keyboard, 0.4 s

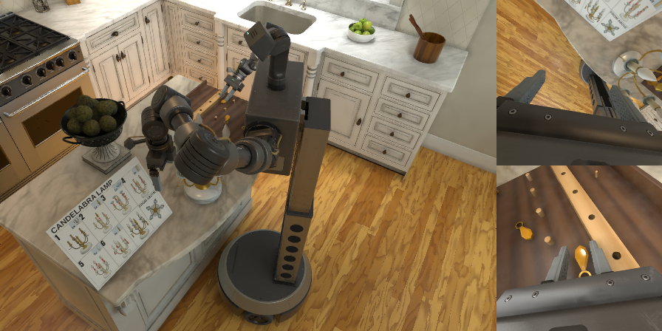R -88 1298 1759, -57 62 -54, -69 0 72, 36. L -234 900 810, 0 100 0, 15 0 99, 110. Base. Camera 1341, 3 73 69, 100 -4 0

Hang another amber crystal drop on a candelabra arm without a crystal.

R> f14 s1
